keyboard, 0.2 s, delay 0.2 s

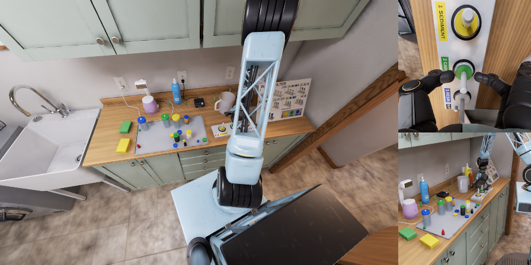R 268 783 633, 0 100 0, -23 0 97, 40, tips 0 -33 158, 30 122 160, 0 30 161, -30 123 159. Camera 1732, 0 81 58, 100 0 0

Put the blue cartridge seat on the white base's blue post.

> a13 r42 s15 q3 ring 0 1 -2
